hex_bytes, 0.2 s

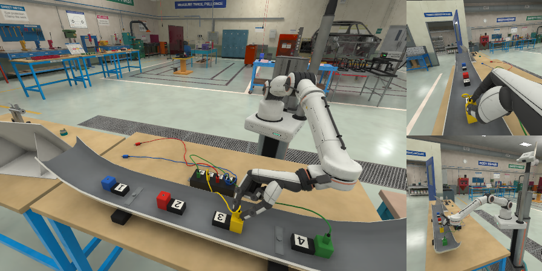R 125 473 387, -58 73 -36, -66 -17 73, 0, tips 24 53 176, 23 83 178, 9 64 88, -14 61 79, -31 60 72. Base. Camera 580, 1 48 88, 100 -2 0

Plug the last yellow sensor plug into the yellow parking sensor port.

7C27F983B800800800FFF8038317EF80D7B87E9800800800800800800800800800800800800
